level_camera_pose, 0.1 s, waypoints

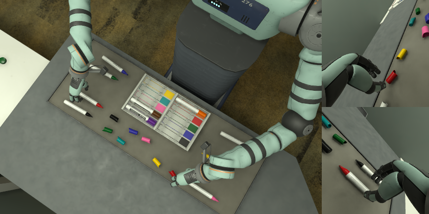R -296 1014 249, 0 100 0, -53 0 -85, 30, tips 12 18 104, 18 60 105, 3 61 105. L 66 1006 -57, -14 99 -5, 89 15 43, 20, tips 13 -23 105, 17 -56 106, 3 -56 105. Base. Camera 1893, 0 98 19, 100 0 0
R426754312500600500447500415030t500500500i500500500m500500500 L517752236486599495589515543020t500500500i500500500m500500500 B500500500

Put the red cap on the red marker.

R426753312501600499447500415030t500501500 L516753235485598492585517550021i501499500 B501500500
